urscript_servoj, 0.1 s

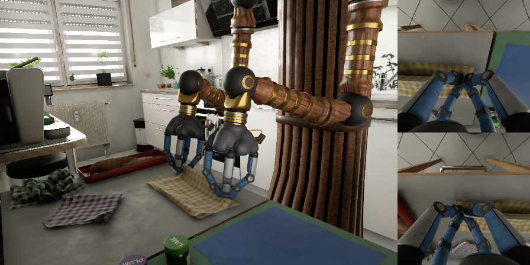R joints -90 -6 67 113 0 -99 -21, 554 -100 792, 21 -1 -98, 70 70 15, 7, tips 0 -14 177, 12 0 175, -1 12 176, -9 -1 173. L joints -64 -1 50 112 -2 -99 -32, 573 141 792, 21 0 -98, -69 71 -15, 5, tips 0 12 176, 12 -1 176, -2 -12 175, -9 0 173. Torso joints 433. Base. Camera 1007 630 1100, -58 -79 -22, -80 60 -5
servoj([-1.5725, -0.1033, 1.1704, 1.9734, 0.0046, -1.7267, -0.3624]) # right
rq_move(246) # right
set_thumb([0.000, -0.014, 0.177]) # right
set_index([0.012, 0.000, 0.175]) # right
set_middle([-0.001, 0.012, 0.176]) # right
set_ring([-0.009, -0.001, 0.173]) # right
servoj([-1.1239, -0.0185, 0.8731, 1.9524, -0.0414, -1.7274, -0.5524]) # left
rq_move(249) # left
set_thumb([0.000, 0.012, 0.176]) # left
set_index([0.012, -0.001, 0.176]) # left
set_middle([-0.002, -0.012, 0.175]) # left
set_ring([-0.009, 0.000, 0.173]) # left
set_torso([0.433])
set_base([0.000, 0.000, 0.0000])

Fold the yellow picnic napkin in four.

servoj([-1.5719, -0.1142, 1.1618, 1.9755, 0.0127, -1.7258, -0.3512]) # right
rq_move(255) # right
set_thumb([0.000, -0.013, 0.175]) # right
set_index([0.010, 0.000, 0.174]) # right
set_middle([0.000, 0.010, 0.174]) # right
set_ring([-0.011, 0.000, 0.174]) # right
servoj([-1.1243, -0.0266, 0.8700, 1.9550, -0.0363, -1.7249, -0.5468]) # left
rq_move(255) # left
set_index([0.009, 0.000, 0.174]) # left
set_middle([0.000, -0.010, 0.174]) # left
set_ring([-0.010, 0.000, 0.174]) # left
set_base([0.000, 0.000, -0.0001])
